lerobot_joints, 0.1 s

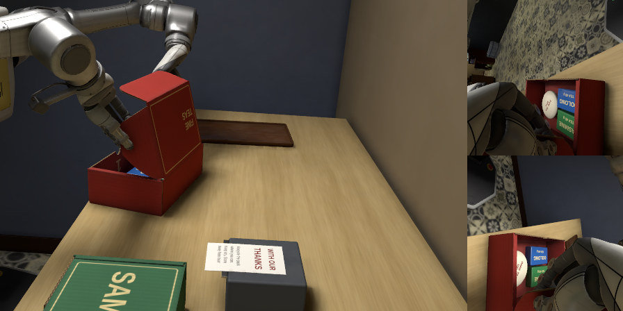R joints 75 73 -58 119 118 -55 -84, 597 -153 153, 55 27 -79, -60 79 -14, 0, tips 18 46 132, 25 60 134, 6 60 134, -11 59 131. L joints 80 74 -65 126 108 -47 -68, 587 130 152, 58 -20 -79, 50 85 14, 0, tips 18 -46 132, 22 -59 134, 6 -59 134, -11 -59 131. Torso joints 550. Base. Camera 1029 -963 473, -25 90 -35, 96 29 6
{"right_j1.pos": 75.5, "right_j2.pos": 73.3, "right_j3.pos": -58.1, "right_j4.pos": 119.0, "right_j5.pos": 117.9, "right_j6.pos": -54.9, "right_j7.pos": -83.9, "right_grip.pos": 0, "right_thumb_x.pos": 18.1, "right_thumb_y.pos": 46.5, "right_thumb_z.pos": 131.6, "right_index_x.pos": 25.3, "right_index_y.pos": 59.6, "right_index_z.pos": 133.9, "right_middle_x.pos": 6.3, "right_middle_y.pos": 59.5, "right_middle_z.pos": 133.7, "right_ring_x.pos": -11.2, "right_ring_y.pos": 59.0, "right_ring_z.pos": 131.4, "left_j1.pos": 79.9, "left_j2.pos": 73.7, "left_j3.pos": -64.9, "left_j4.pos": 125.5, "left_j5.pos": 108.0, "left_j6.pos": -47.1, "left_j7.pos": -68.5, "left_grip.pos": 0, "left_thumb_x.pos": 18.0, "left_thumb_y.pos": -46.2, "left_thumb_z.pos": 132.1, "left_index_x.pos": 21.6, "left_index_y.pos": -59.2, "left_index_z.pos": 134.0, "left_middle_x.pos": 6.0, "left_middle_y.pos": -59.3, "left_middle_z.pos": 134.1, "left_ring_x.pos": -11.4, "left_ring_y.pos": -58.7, "left_ring_z.pos": 131.0, "t1.pos": 549.6, "forward.pos": 0.0, "left.pos": 0.0, "turn_left.pos": 0.0}

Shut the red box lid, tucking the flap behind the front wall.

{"right_j1.pos": 77.4, "right_j2.pos": 70.3, "right_j3.pos": -57.8, "right_j4.pos": 112.6, "right_j5.pos": 122.9, "right_j6.pos": -60.8, "right_j7.pos": -82.9, "right_grip.pos": 0, "right_thumb_x.pos": 21.1, "right_thumb_y.pos": 78.4, "right_thumb_z.pos": 113.5, "right_index_x.pos": 21.3, "right_index_y.pos": 38.8, "right_index_z.pos": 123.9, "right_middle_x.pos": 5.7, "right_middle_y.pos": 49.9, "right_middle_z.pos": 129.4, "right_ring_x.pos": -11.1, "right_ring_y.pos": 53.0, "right_ring_z.pos": 128.7, "left_j1.pos": 81.2, "left_j2.pos": 71.2, "left_j3.pos": -63.5, "left_j4.pos": 119.0, "left_j5.pos": 115.9, "left_j6.pos": -52.5, "left_j7.pos": -70.0, "left_grip.pos": 0, "left_thumb_x.pos": 21.7, "left_thumb_y.pos": -78.9, "left_thumb_z.pos": 112.6, "left_index_x.pos": 21.1, "left_index_y.pos": -38.1, "left_index_z.pos": 124.0, "left_middle_x.pos": 5.7, "left_middle_y.pos": -50.3, "left_middle_z.pos": 129.9, "left_ring_x.pos": -11.3, "left_ring_y.pos": -53.6, "left_ring_z.pos": 128.7, "t1.pos": 549.7, "forward.pos": 0.0, "left.pos": 0.0, "turn_left.pos": 0.0}
